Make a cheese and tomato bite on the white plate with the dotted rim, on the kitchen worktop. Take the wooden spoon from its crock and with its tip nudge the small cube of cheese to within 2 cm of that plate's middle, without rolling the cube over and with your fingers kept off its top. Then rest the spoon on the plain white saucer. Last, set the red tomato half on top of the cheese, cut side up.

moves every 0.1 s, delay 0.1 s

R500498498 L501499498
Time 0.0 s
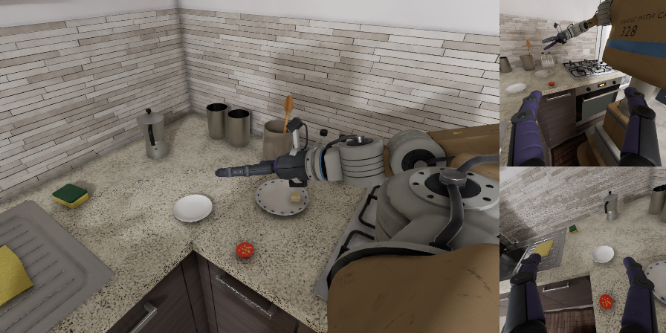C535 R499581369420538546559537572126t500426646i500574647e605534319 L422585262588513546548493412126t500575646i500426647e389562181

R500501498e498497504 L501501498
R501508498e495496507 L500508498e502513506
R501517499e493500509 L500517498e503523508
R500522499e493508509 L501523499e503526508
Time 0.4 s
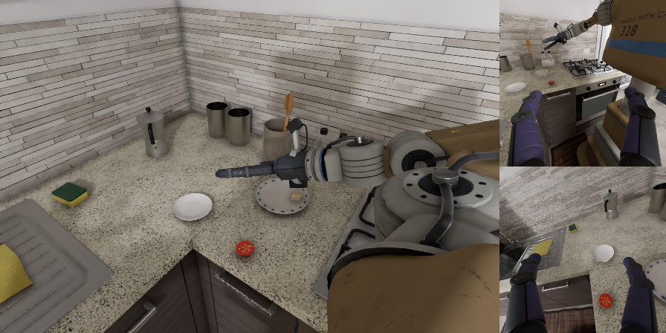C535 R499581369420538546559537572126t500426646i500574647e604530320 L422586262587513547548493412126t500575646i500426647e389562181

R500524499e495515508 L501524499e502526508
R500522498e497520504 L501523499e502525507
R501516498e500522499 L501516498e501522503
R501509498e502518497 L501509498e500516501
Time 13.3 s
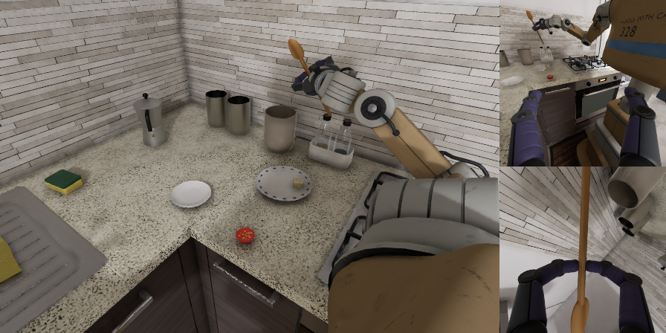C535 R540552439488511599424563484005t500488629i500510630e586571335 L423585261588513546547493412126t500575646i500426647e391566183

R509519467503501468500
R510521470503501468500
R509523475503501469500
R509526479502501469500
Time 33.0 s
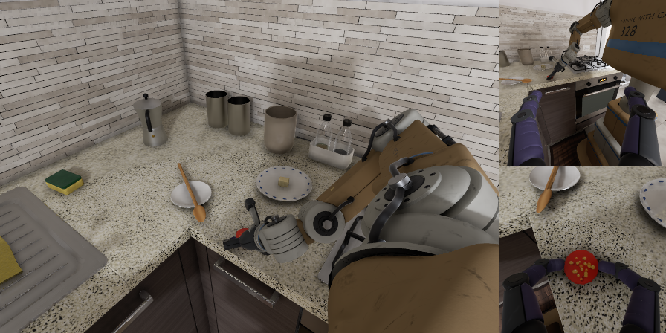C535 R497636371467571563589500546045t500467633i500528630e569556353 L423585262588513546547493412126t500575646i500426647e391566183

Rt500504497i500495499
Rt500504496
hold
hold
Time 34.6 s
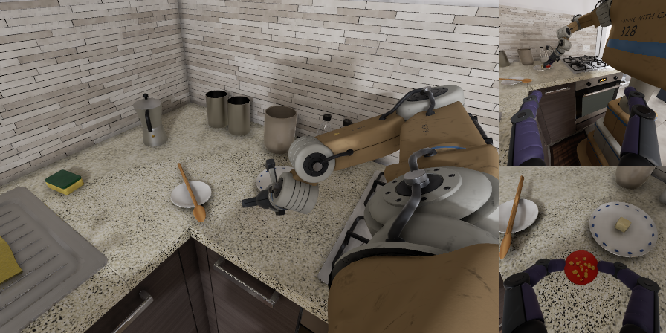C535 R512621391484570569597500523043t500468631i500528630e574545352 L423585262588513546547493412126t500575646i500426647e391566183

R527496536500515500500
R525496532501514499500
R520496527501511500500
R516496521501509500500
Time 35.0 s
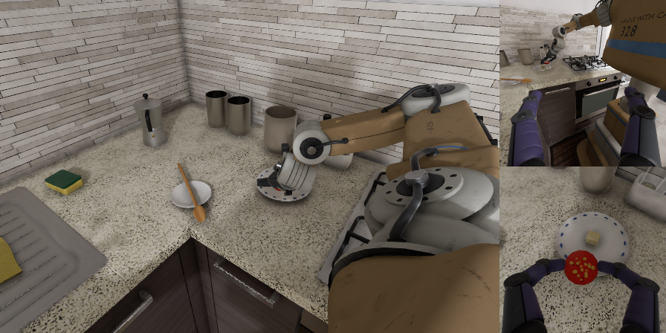C535 R524620406498570571600500502043t500468631i500528630e575543351 L423585261588513546548493412126t500575646i500426647e391566183

R512497514500507500500
R506497506
hold
hold
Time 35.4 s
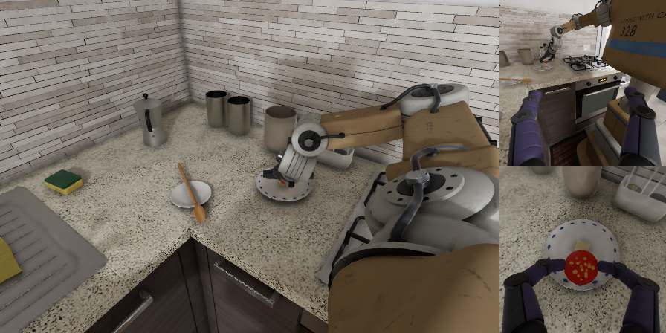C535 R528620412504571571600500494043t500468631i500528630e575543352 L423585261588513546547493412126t500575646i500426647e391566183

hold
hold
R501502509
R502505519
R502506524
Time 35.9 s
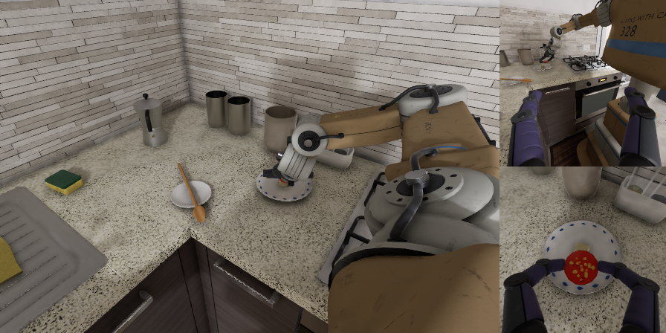C535 R528621416504571571600500494043t500468631i500528630e574544352 L423585261588513546547493412126t500575646i500426647e391566183

R502506525501500500500
R502508520
R501510513
R501509506
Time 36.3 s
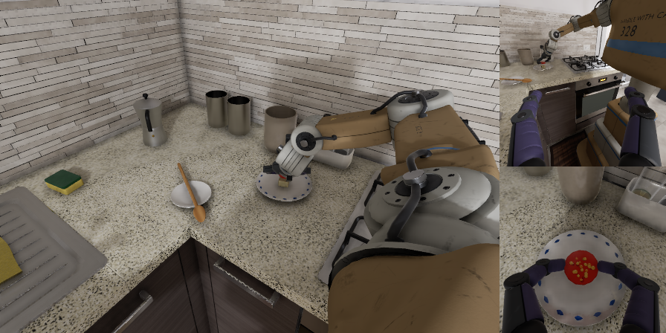C535 R529625424504570571600500494043t500468631i500528630e571546353 L423585261588513546548493412126t500575646i500426647e391566183

R501508501
hold
R500500498
hold
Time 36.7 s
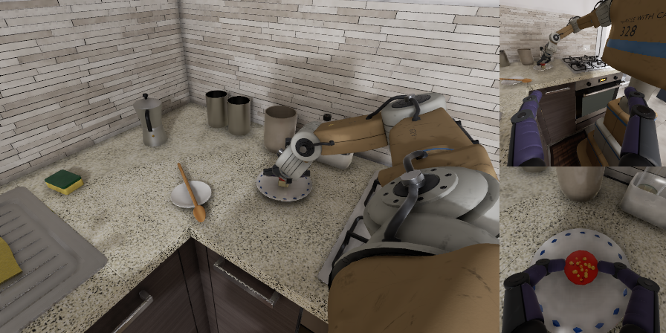C535 R529628426504570571600500494043t500468631i500528630e570548354 L423585261588513546547493412126t500575646i500426647e391566183

hold
Ri500497500
Rt500501500i500499500
Rt500499502i500501500
Rt500497505i500503500
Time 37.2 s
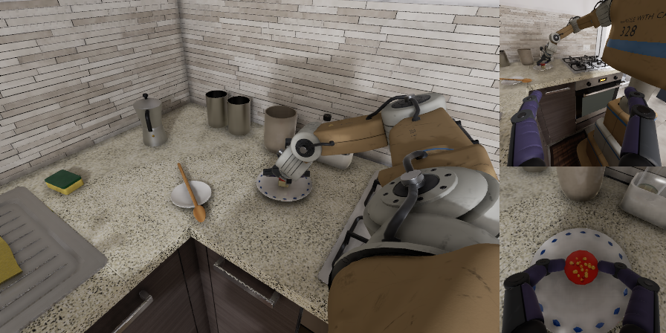C535 R529629426504570571600500494043t500468631i500528631e570548354 L423585261588513546547493412126t500575646i500426647e391566183

Rt500495507i500505502
Rt500491512i500511512
Rt500494506i500510511
Rt500495503
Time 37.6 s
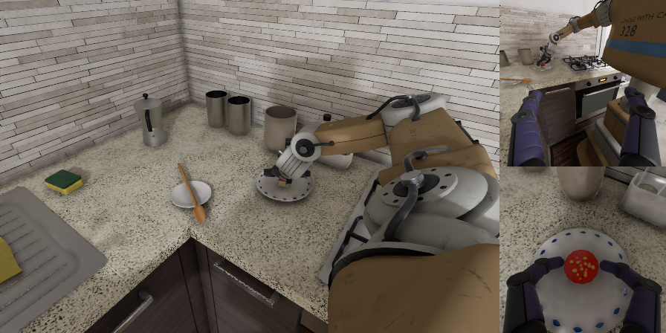C535 R529628426504570571600500494056t500462640i500535635e570548354 L423585261588513546547493412126t500575646i500426647e391566183

Rt500499499
Rt500497501
Rt500501499
Rt500501499
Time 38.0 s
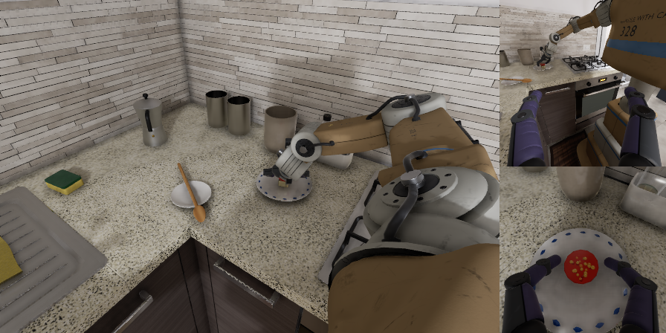C535 R529628426504570571600500494068t500457643i500541642e570548354 L423585261588513546547493412126t500575646i500426647e391566183

hold
hold
hold
Re500505499
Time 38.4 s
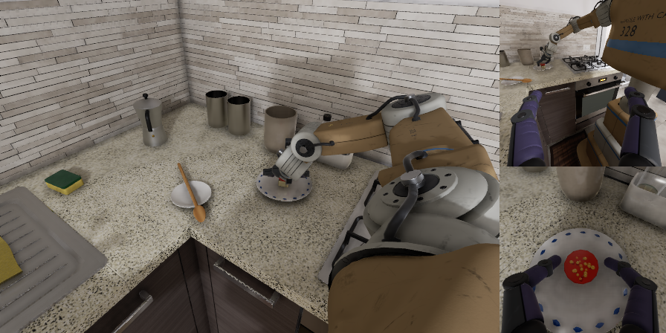C535 R529628426504570571600500494066t500459642i500541642e570548354 L423585261588513546547493412126t500575646i500426647e391566183

Re502508498
hold
Re502508498
hold
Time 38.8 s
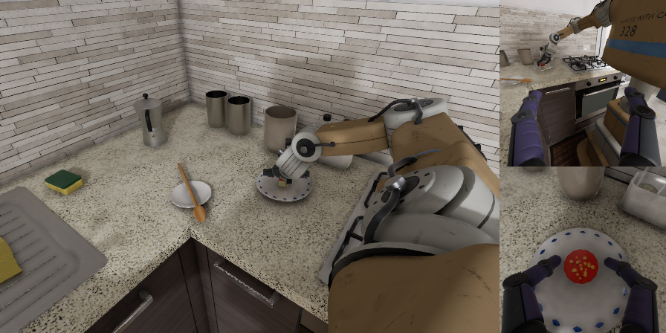C535 R529628426504570571600500494066t500459642i500541642e571551353 L423585261588513546547493412126t500575646i500426647e391566183

Re501511497
hold
R501493496e503504498
R500484494
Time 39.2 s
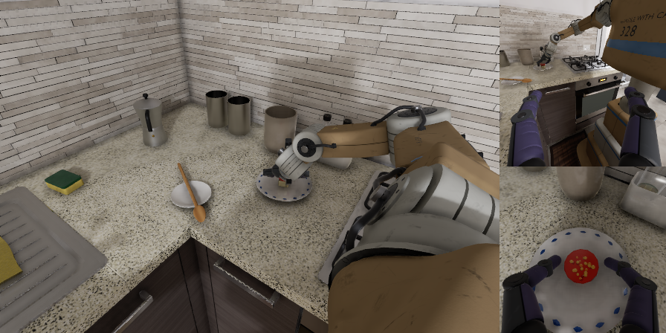C535 R529628426504570571600500494066t500459642i500541642e573552352 L423585261588513546547493412126t500575646i500426647e391566183

R500478490
R499472486
R499470478499500500500
R499469471
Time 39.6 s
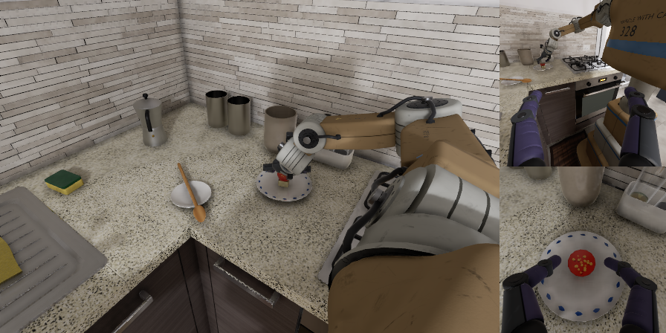C535 R528620422504570571600500494066t500459642i500541642e574548352 L423585261588513546547493412126t500575646i500426647e391566183

R499470468
R499472468
R500476472
R501480478
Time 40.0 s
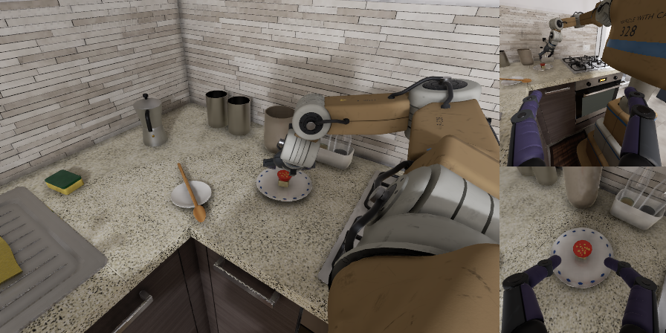C535 R528609409503570571600501495066t500459642i500541642e576541351 L423585261588513546547493412126t500575646i500426647e391566183

R502488487500500501500
R502495495
hold
hold
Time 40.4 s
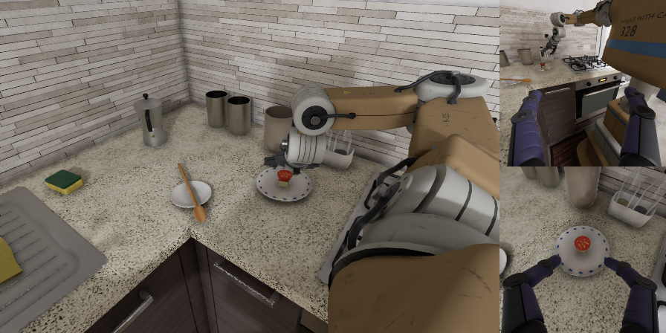C535 R528603404502570571600501495066t500459642i500541642e576539351 L423585262588513546547493412126t500575646i500426647e391566183

hold
hold
hold
hold
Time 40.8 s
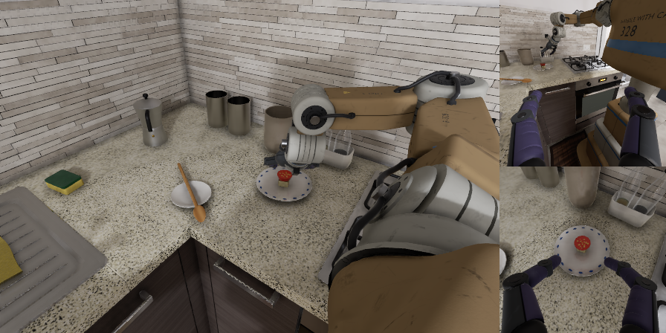C535 R528604404503570571600501495066t500459642i500541642e576539351 L423585261588513546547493412126t500575646i500426647e391566183

hold
hold
hold
hold
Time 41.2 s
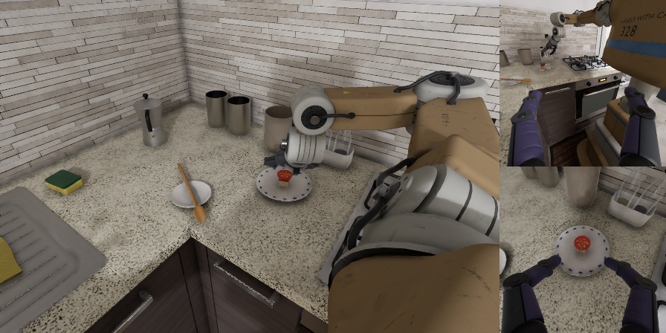C535 R528604404503570571600501495066t500459642i500541642e576539351 L423585261588513546547493412126t500575646i500426647e391566183

hold
hold
hold
hold
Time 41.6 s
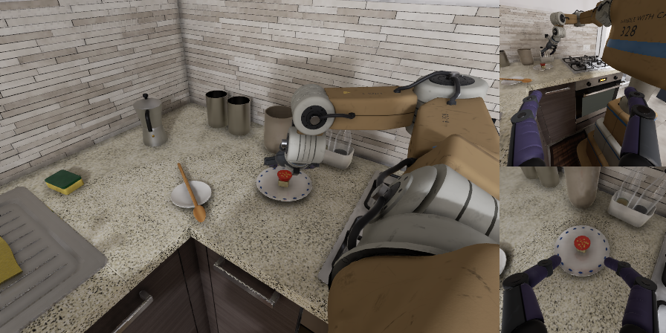C535 R528604404503570571600501495066t500459642i500541642e576539351 L423585261588513546547493412126t500575646i500426647e391566183

done
